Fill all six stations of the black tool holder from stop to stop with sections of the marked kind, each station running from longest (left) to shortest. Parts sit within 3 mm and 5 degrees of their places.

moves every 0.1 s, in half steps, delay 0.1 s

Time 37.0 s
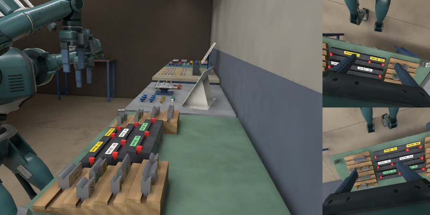C514 R424531489501600500513500599110e388505431 L413556560501600500511500599110e409520633

hold
B504501500
B516505500
B531510500
B544514500
B552516500
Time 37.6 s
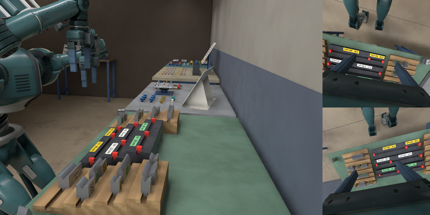C514 R435531491501600500513500599110e399505433 L424556563501600500511500599110e420520635

B555516501
B551515501
B542512500
B528508500
B513504500
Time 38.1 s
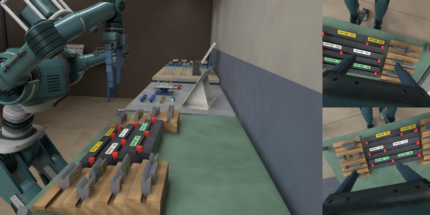C514 R459531496500600500513500599110e421505437 L448556567500600500511500599110e442520639

hold
hold
hold
hold
hold
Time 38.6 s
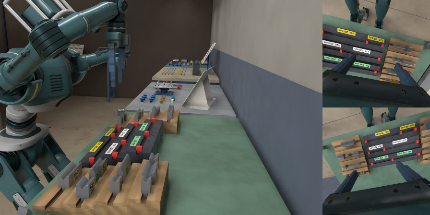C514 R460531496501600500513500599110e425505437 L449556567501600500511500599110e445520640

hold
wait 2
L503502497496500499500
L506502491493498496500
L511502486491498494500
L516502483487498493500e494500507
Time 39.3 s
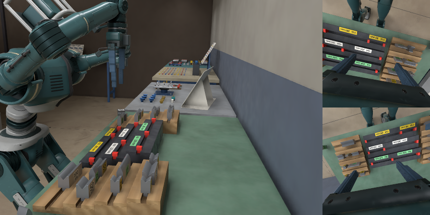C514 R460531496501600500513500599110e425505437 L450556566503600497511503599110e445521640

L520502478483498492500e492498508
L524500475480496489500e491502512
L527500471477496484500e491506514
L532496468473498483500e488506516
L537492465472498481500e488508518
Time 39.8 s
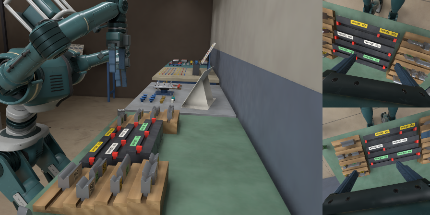C514 R460531496501600500513500599110e425505437 L456556559513597480509519598110e443521643

L541486464468498478500e486508517
L542480463467500476500e485510521
L544472461463502473500e482510523
L544464463462502470500e480510522
L543456465462504469500e480510524
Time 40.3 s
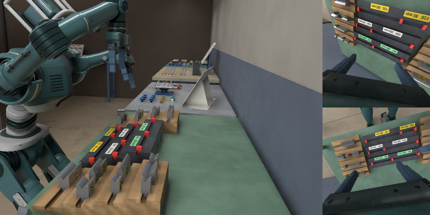C514 R460531496501600500513500599110e425505437 L469550548534579449518547586110e438524649

L538448468461506466500e478510524
L534440471460510462500e476514525
L526430475461512458500e473512527
L517426481461514456500e471512526
L505418487462518452500e469514528
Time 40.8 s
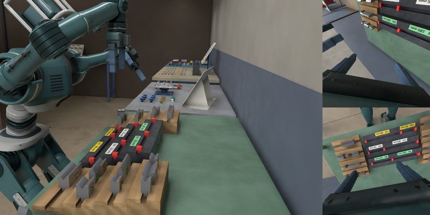C514 R460531496501600500513500599110e425505437 L476535542549546426542562566110e434526654

L495416495465520449500e467514527
L489414504469522441500e465514527
L484416517475520432500e463516524
L482420533482518420500
L483430547490512409500
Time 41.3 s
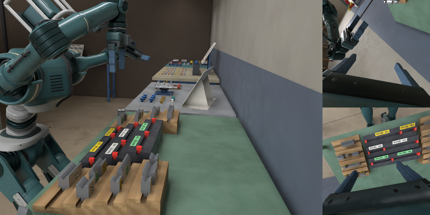C514 R460531496501600500513500599110e425505437 L474512544543493410585536537110e423531662

L489440565500502395500
L498456580511492383500
L504478589520482377500
L506500588527476383500
L509516586532474388500
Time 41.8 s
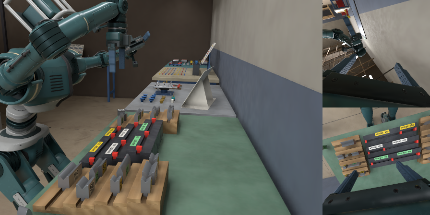C514 R460531496501600500513500599110e425505437 L473503562528469409576450541110e411536668

L509530586537472394500
L509544586540472400500
L507556586543476405500
L504566587546478410500
L500574588549482415500
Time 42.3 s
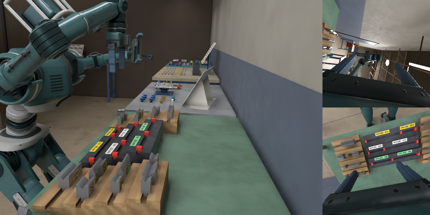C514 R460531496501600500513500599110e425505437 L475515588525481405485402516110e394539672

Re500500500 L494578587551486422500e452512503
L490582588553492430500
L485586591554496437500
L479590592553500442500
L472588592551504448500
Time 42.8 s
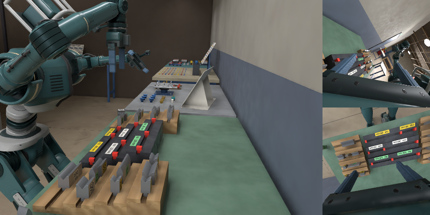C514 R460531496501600500513500599110e425505437 L472537612528510405430434472110e382541673

L466584591549508456500
L461582589548510462500
L458574585544512469500
L454570582541514475500
L451564577536516480500
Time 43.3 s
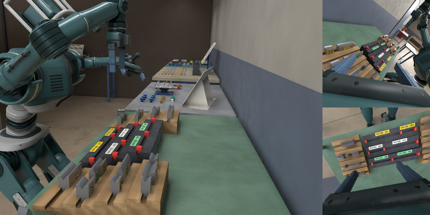C514 R460531496501600500513500599110e425505437 L462558635528540413412476460110e371542672

L449558570533516483500
L448550564530516486500
L450542554525516491500
L454536549520514492500
L459532544517512496500
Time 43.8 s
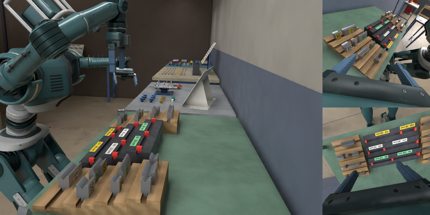C514 R460531496501600500513500599110e425505437 L449571651522557421405495470110e365542670

L463526536515510497500
L469518528511508498500
L475514521507508497500
L484510515504506499500
L492506508
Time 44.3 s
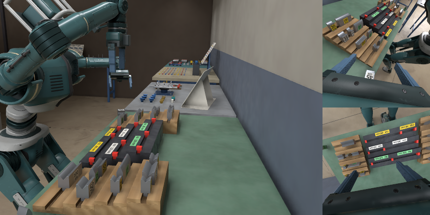C514 R460531496501600500513500599110e425505437 L441576658518563425403500476110e362542669

L497502503502500500500
hold
hold
L501508504500500500460
L502520511500500500460
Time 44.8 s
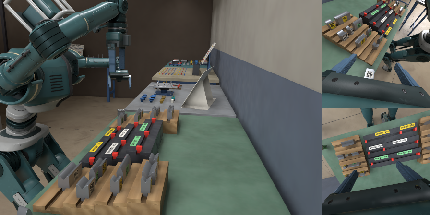C514 R460531496501600500513500599110e425505437 L441577659518564426403500477109e362541669

L502542511500500500460
L501566506
L500584502
L500590502e514510503
L500584502e516514504
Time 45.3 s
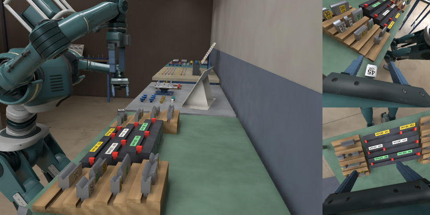C514 R460531496501600500513500599110e425506437 L441595661518564425403500477069e364543670

L502568500
L500548500
L500528500
L500512500
hold
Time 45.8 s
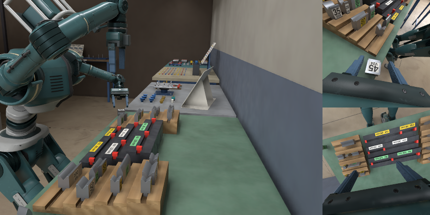C514 R460531496501600500513500599110e425506437 L441606661518564426403500477069e367544671

hold
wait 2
L501508502
L503516503500498498500
L503524503
L501530502
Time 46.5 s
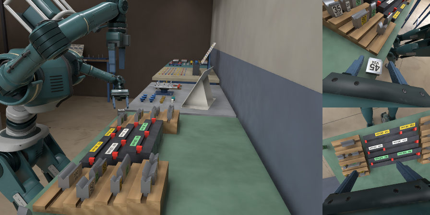C514 R460531496501600500513500599110e425506437 L441609661519565426403501476069e368544671

L502534500
L500534500
L500528500
L500520500
L500512500
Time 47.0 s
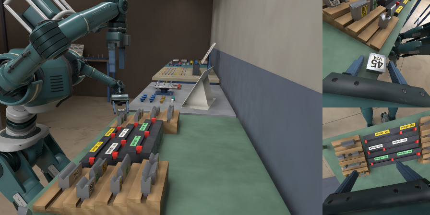C514 R460531496501600500513500599110e425506437 L442616661519565426403501476069e372545672

L500508500
hold
L500500500
L500498500500500500466
hold
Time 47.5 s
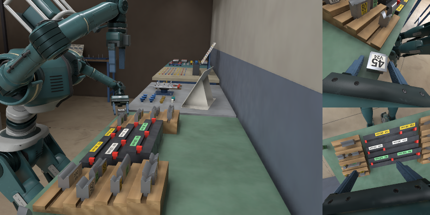C514 R460531496501600500513500599110e425506437 L442617661519565426403501476065e373545672

hold
hold
hold
hold
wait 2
R502506492500502500500e494496492 L500496500
